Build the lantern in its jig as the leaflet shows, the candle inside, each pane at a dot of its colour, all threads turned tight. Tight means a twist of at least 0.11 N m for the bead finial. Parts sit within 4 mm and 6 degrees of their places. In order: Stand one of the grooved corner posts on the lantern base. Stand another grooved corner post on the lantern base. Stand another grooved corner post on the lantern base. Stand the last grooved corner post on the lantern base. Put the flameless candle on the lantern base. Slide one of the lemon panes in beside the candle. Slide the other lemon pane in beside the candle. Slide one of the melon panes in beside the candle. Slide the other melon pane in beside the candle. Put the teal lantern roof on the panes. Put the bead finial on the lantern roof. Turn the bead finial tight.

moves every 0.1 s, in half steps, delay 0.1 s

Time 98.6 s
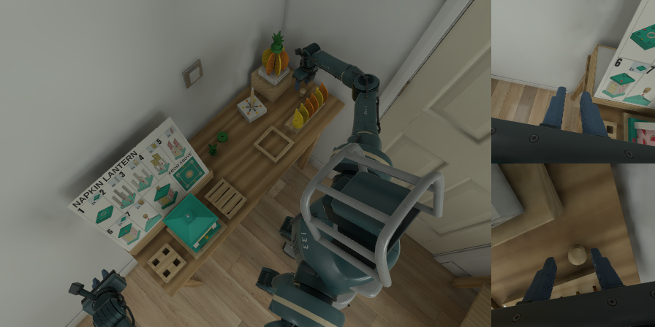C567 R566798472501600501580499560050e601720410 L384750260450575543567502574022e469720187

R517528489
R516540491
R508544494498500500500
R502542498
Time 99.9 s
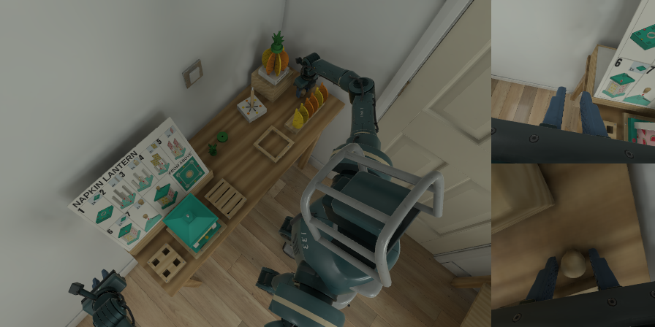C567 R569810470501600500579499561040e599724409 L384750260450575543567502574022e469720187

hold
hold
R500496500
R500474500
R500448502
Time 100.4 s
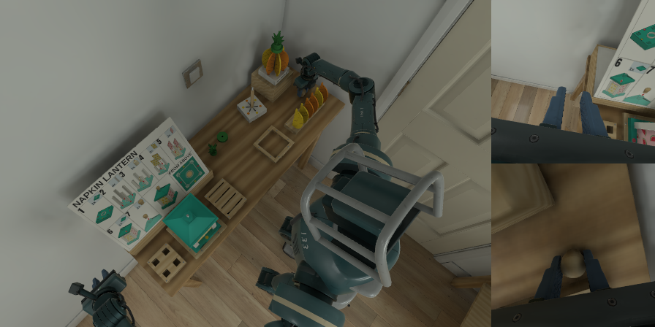C567 R569810470501600500579499561030e599724409 L384750260450575543567502574022e469720187

R498418504
R494400504
R492388506
R492384508500500498500
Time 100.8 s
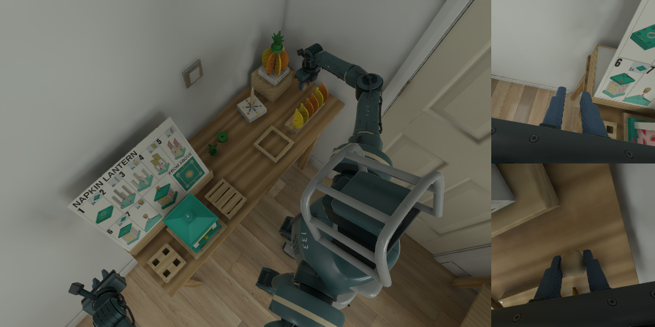C567 R568795471501600500580499561030e604718409 L384750260450575543567502574022e469720187

R492384510
R492386508
R490386507500500500500
R488386503
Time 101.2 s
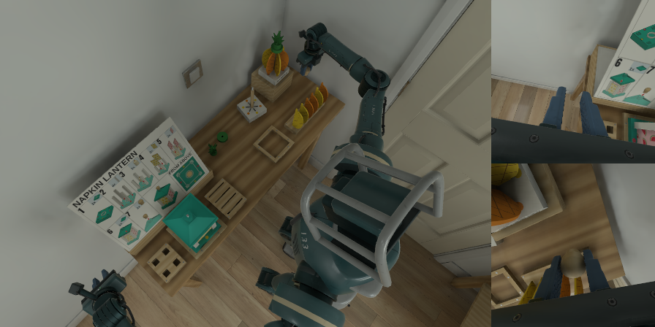C567 R566771473501600500580499560030e605713409 L384750260450575543567502574022e469720187

R475396487500496500500
R460410464500492500500
R445444437500488498500
R436476417500484500500
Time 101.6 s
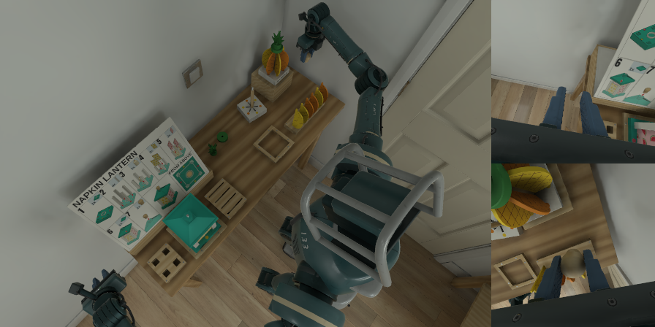C567 R561749470501600500578499562030e603711410 L384750260450575543567502574022e469720187

R431496406498482500500
R429500404498482500500
R429502404498484500500
R429504404498484500500
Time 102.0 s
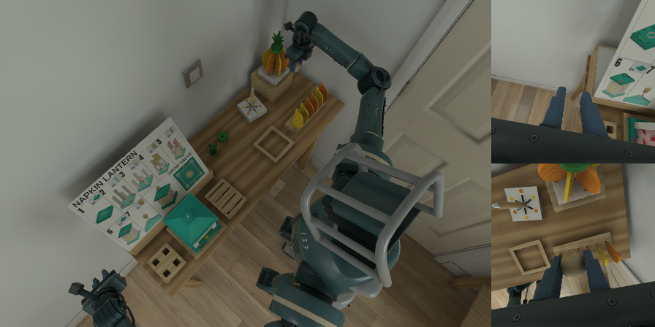C567 R547745452501600501570498571030e605711409 L384750260450575543567502574022e469720187

R431504404496482500500
R429502404496482500500
R429502404498484500500e459504510
R431500406500484500500
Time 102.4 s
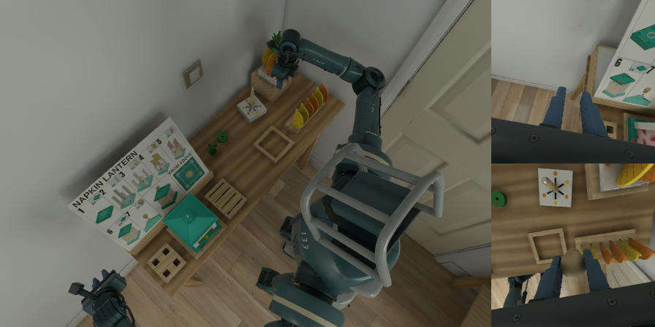C567 R532746433501600501561499579030e600713411 L384750260450575543567502574022e469720187

R431500406500482502500
R431500406498482502500
R430500408498484500500
R431500406498484500500e424496502
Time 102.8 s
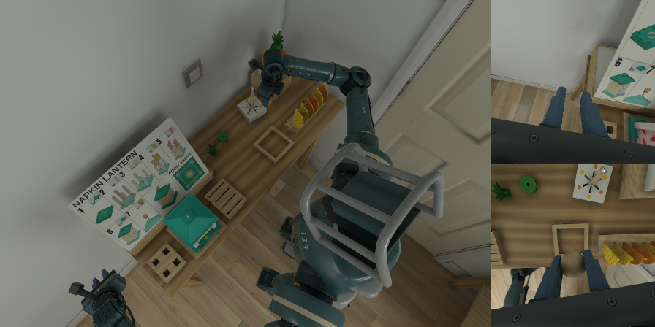C567 R518746413501600501551499586030e588714412 L384750260450575543567502574022e469720187

R431502406500482500500e422482498
R430500408500482500500e420476494
R430500408498484500500e416474490
R430500408498484500500e415476484
